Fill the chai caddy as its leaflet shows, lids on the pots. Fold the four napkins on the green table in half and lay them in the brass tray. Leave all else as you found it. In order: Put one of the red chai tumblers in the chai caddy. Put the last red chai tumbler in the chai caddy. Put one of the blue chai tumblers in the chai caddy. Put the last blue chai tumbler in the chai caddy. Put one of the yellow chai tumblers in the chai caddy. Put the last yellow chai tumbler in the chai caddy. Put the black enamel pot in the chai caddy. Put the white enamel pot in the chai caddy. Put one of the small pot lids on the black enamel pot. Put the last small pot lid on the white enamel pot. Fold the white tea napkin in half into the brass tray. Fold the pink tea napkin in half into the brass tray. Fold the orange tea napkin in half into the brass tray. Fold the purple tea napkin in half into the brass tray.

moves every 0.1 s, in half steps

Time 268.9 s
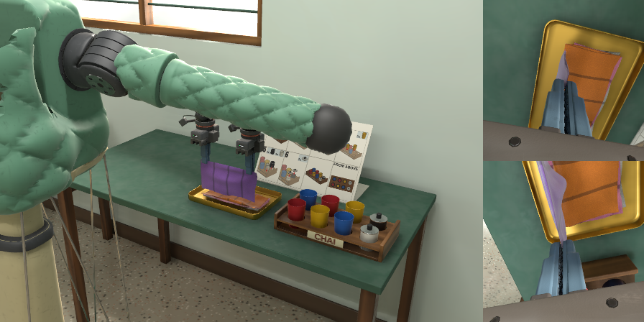C523 R506673640500600500553500585002e545592523 L467674664499600500553500585002e364589731

R497498500
R498498497
hold
hold
R497496500 L496498501
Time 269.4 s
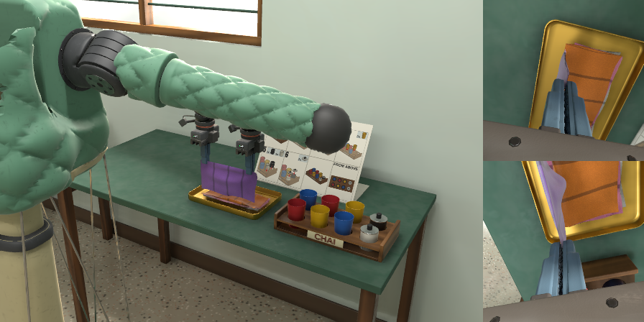C523 R506673639500600500553500585002e545592523 L467674663499600500553500585002e365589731

R496496501 L492498503
hold
hold
hold
hold
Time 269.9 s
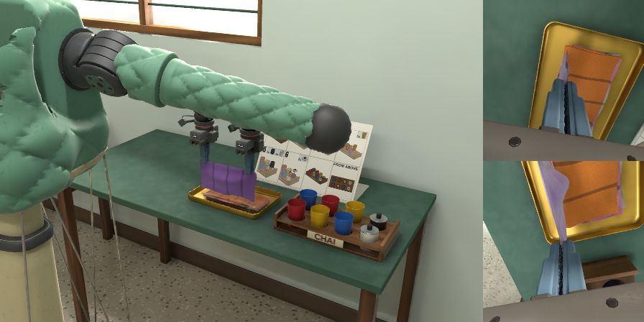C523 R506673640500600500553500585002e545592523 L466674664499600500553500585002e364589731

hold
hold
R497504500 L498500501
R496512501 L500506503499500498500
R497518502 L501514504e506508495
R500522503500498500500 L501522504
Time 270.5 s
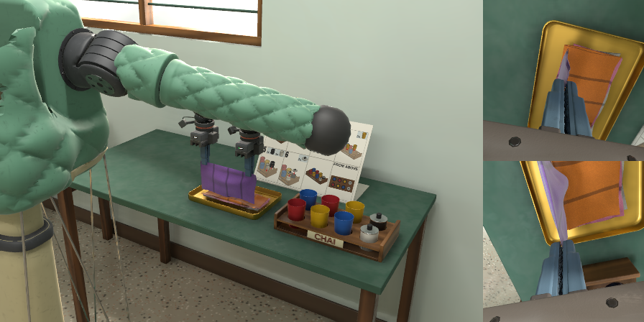C523 R506676640500600500553500585002e545593524 L466676664500600500553500585002e364589731

R504522509498498501500 L504522509498500501500
R508518514494500502500e502520530 L508518514495500504500
R510514520492500503500 L510514520492500503500
R509510523492500506500 L511512522491500504500
R510510520489500505500 L510510520490500507500
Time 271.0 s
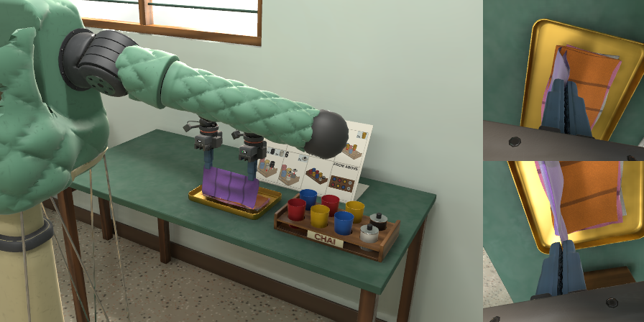C523 R508682644497600495552506585002e545598530 L469682669497600494553506585002e364593730

R510510520487500507500 L511510519490500507500
R510512517487500507500 L511512519489500505500
R510514517489500505500 L509514519487500507500
R510514517487500507500 L509514519487500507500
R510514520487500507500 L509516519489500508500
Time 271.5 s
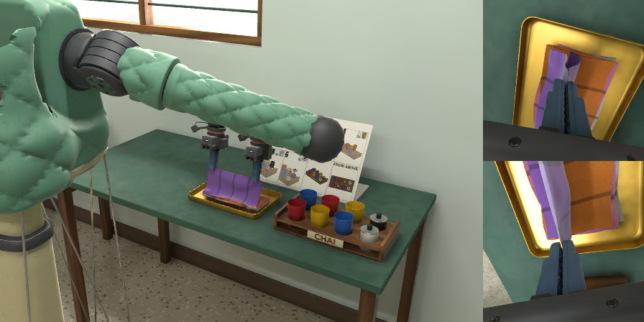C523 R512686650490598484551519584002e545604539 L473686674490598484552519583002e364598729

R509516519489500508500 L510516517489500508500
R507516517489500508500 L509516516487500507500
R509516516487500507500 L507516517487500507500
R507516517487500507500 L507518517489500508500
R509518516487500507500 L509518516489500508500
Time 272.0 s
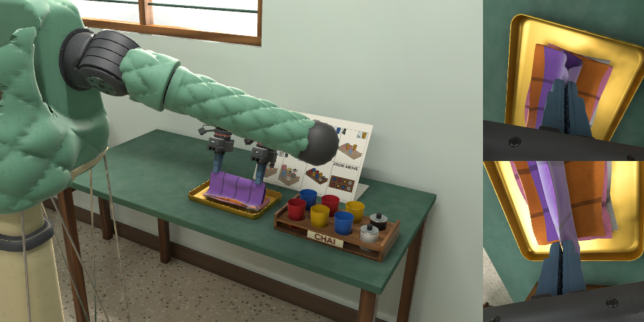C523 R515691655483595472549532581002e544610548 L476691679483595473550532580002e367604726

R508518514487500507500 L508518514487500507500
R508518514487500507500 L508518514487500507500e525522477
R506518515487500507500 L506520515489500508500
R506520515487500507500 L506520515490500507500
R507520513489500505500 L505520511489500505500
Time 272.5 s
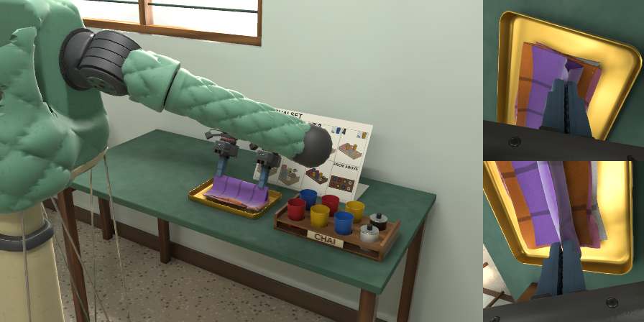C523 R517697659477589461547545576002e541616558 L478697683476589462547545576002e371609721

R505520511494500505500 L505520511491500504500
R504518509495500504500 L504520509495500504500
R503514508 L501514509
R502510506 L501510504500500500500
L500504503
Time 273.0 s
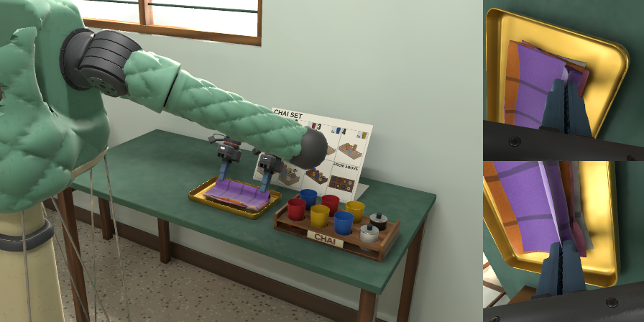C523 R519702662474587458545550574002e540619563 L480702686474587458546550574002e373613718

hold
R497496500
L497496500500500500500
hold
R496490498502500499500 L498492497503500498500
R496484498505500496500 L496484495506500495500
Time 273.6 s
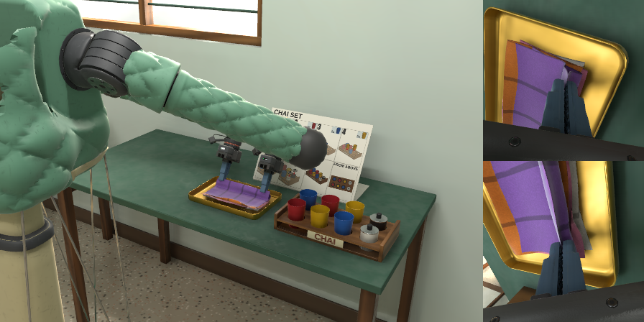C523 R519702662474587458546549574002e540619563 L480702686474587458546549574002e373613718

R496476495511500492500 L495474496513500493500
R495468494515500489500 L494468495516500491500e499472513
R494462495517500490500 L494464495517500490500e501466514
R495462496519502489500 L495462496516500488500
R498462497519500489500 L499460498518500487500
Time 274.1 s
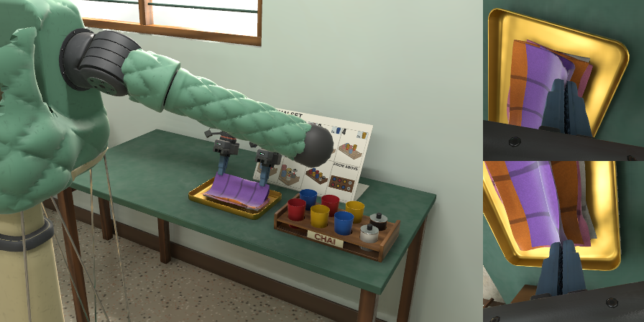C523 R518695661482594471550534580002e542613554 L479695685482594471550534580002e370605724

R498460501519500489500 L498460501519500489500
R500460503517500490500 L500458503517500490500
R501460504517500490500 L501460504517500490500
R503458508517500490500 L503460508517500490500
R503458508517500490500e507480490 L503460508516500488500e506466505
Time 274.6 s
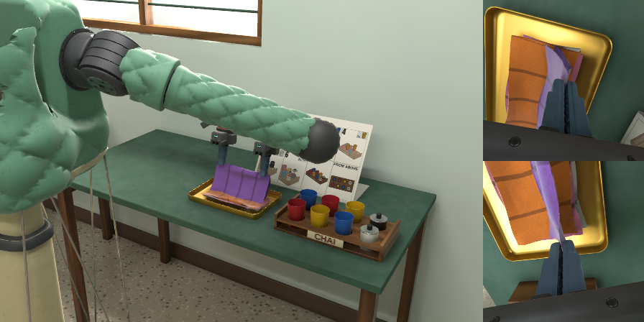C523 R519685662492599487552515584002e544607546 L480685686492599487552515584002e367595728

R503460508516500488500 L501460509516500488500
R503462508515500489500 L501462509516500491500
R502470506513500493500 L502470506513500493500
R501478504509500496500 L502478503508500494500
hold
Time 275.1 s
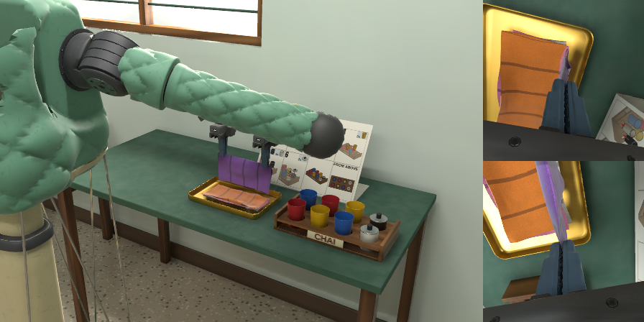C523 R520677664499600499552501585002e546602542 L481677688499600499553501585002e367587730

R498494501 L498494501
hold
hold
hold
hold
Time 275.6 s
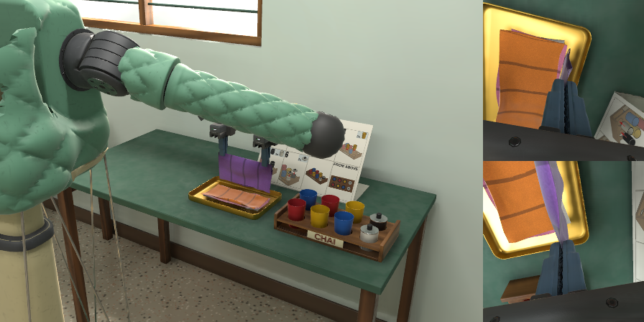C523 R520677664499600499552501585002e546602542 L481677688500600500553501585002e367587730

hold
hold
hold
hold
hold
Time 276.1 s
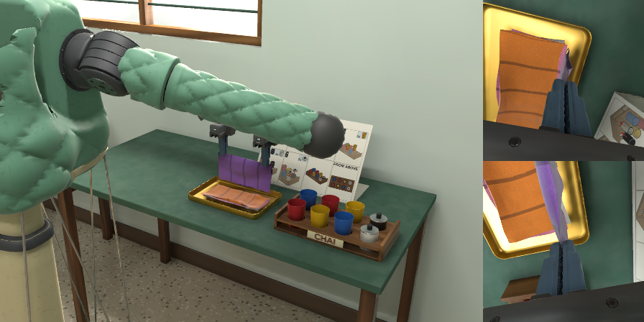C523 R520677664499600499552501585002e546602542 L481677688500600500553501585002e367587730

hold
hold
hold
hold
R496502498 L496502498
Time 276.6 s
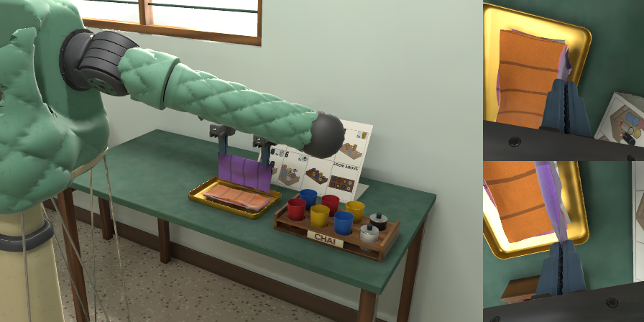C523 R520677664499600500552501585002e546602542 L481677688500600500553501585002e367587730

R496506498500502497500 L495506496
R496514495 L494514495
R494518492 L493518493502500499500
R489520488503500498500 L490520490503500498500
R488516487505500496500 L488518487505500496500
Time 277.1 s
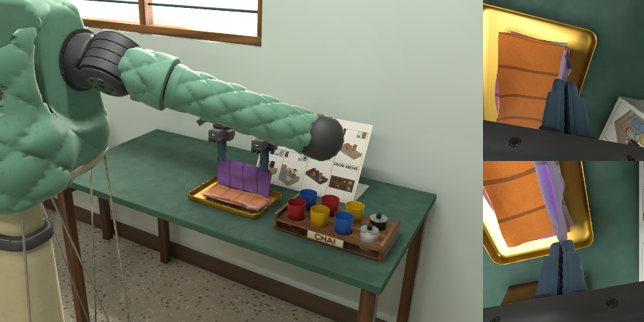C523 R519682662501600501553498585002e545603541 L480682687501600501553499585002e366589730

R487512482506500495500 L487514482508500494500
R488510479511500495500 L486510481510500493500
R488510479513500493500 L486508481511500495500e513500493
R486508481511500492500 L486510481513500493500e513498493
R487510482513500491500 L487510482514500492500
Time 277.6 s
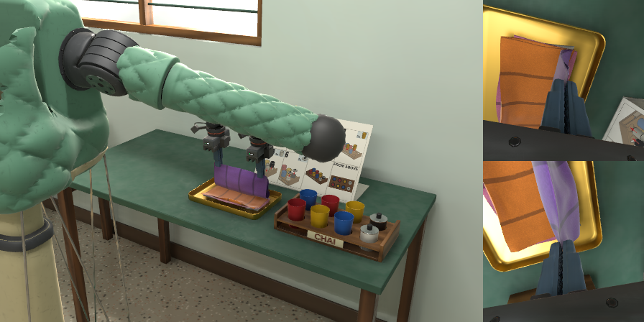C523 R516685657507599510553487584002e545602534 L477685682507599511552487584002e367589730

R487512482513500491500 L484512482514500492500
R487512482514500492500 L487512482513500491500
R487512482514500492500 L487512482513500491500
R487512482513500491500 L485514483514500492500
R488512484513500491500 L488512484514500492500
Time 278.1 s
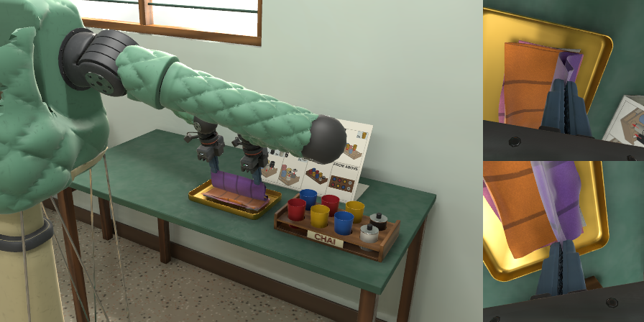C523 R514689653515596523551473582002e544600527 L474689677514596523551473582002e368590729

R488514484513500491500 L488514484514500492500
R488514484514500492500 L488514484513500491500
R488514484516500491500 L488514484513500491500e519508489
R488514484515500489500 L487514485516500491500e521508488
R489514485515500489500 L489512485516500491500
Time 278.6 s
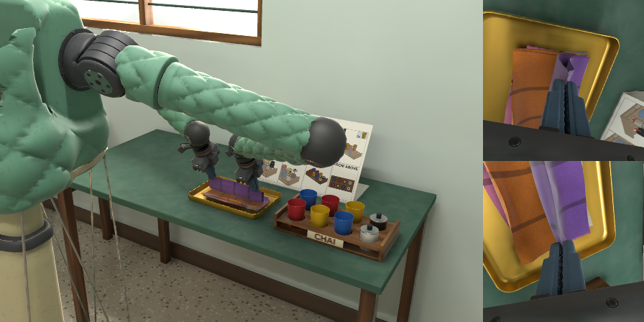C523 R511694649523591535548458577002e543599521 L472694673522591536548458577002e370592727

R489514485514500492500 L488516487514500492500
R488516484513500491500 L489516485514500492500
R488516484513500491500 L488516484513500491500
R489516485515500489500 L488516484513500491500
R491514487516500491500 L489516488516500491500
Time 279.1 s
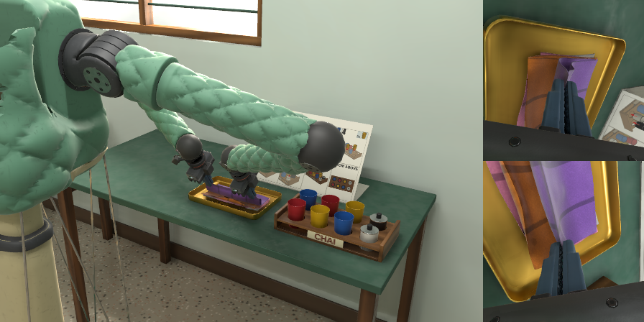C523 R509699645530583547544445571002e541600516 L470699669529584547544445571002e373597724

R488516487514500492500 L489516488516500491500
R489516485511500492500 L491516487513500491500
R489514485510500493500 L489514485510500493500e518514484
R489508485508500494500 L488508484506500495500
R488504487 L488504487
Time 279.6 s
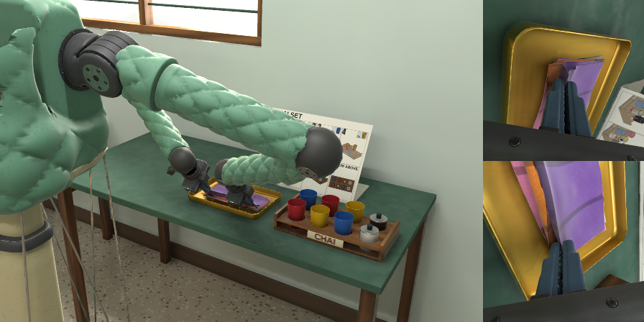C523 R507703642534577554541436565002e539603513 L467703666534577554540436566002e377601721

R490498490 L490500490502500499500
hold
R498498497
hold
hold
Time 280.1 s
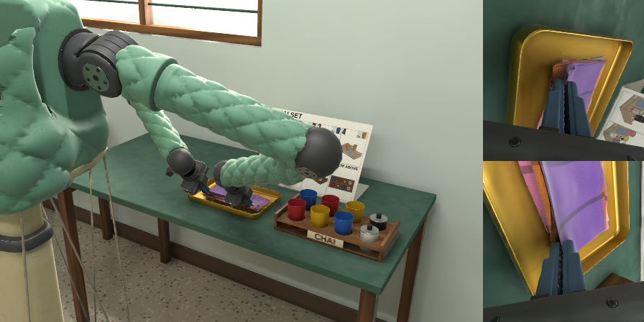C523 R506703641534577554541436565002e539603513 L467703665534577554540436565002e377602721

R497494500502500499518 L498496497500500500518
R497492500
R497492500500498500500 L497494500
R497492500
L497494500
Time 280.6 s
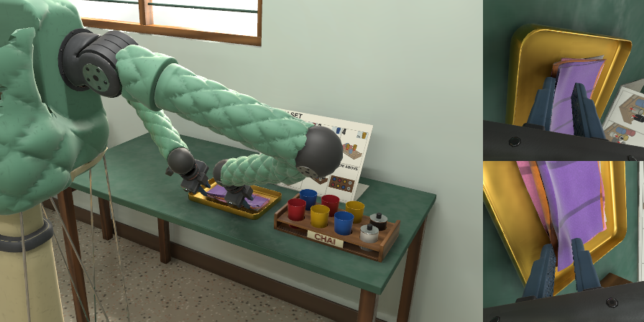C523 R506702641534577555540436565020e539602512 L467703665534577554540436565020e377601721

R497494500
hold
L497496500
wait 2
R495498494 L496496495
R492498489500502500500 L493494490
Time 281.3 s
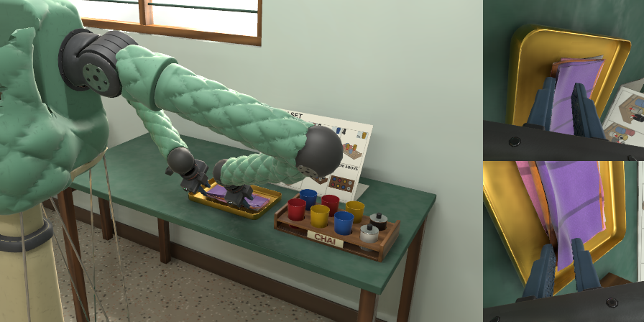C523 R506702640534577555540436565020e539601512 L467702665534577554540436565020e377601721

R488494484 L488492484
R486488481500502500506 L487490482500500500506
R488480484495500504500 L489480485495500504500
R491472491489500505500 L493472490490500507500
R496468498487500507500 L495470496487500507500e494476512
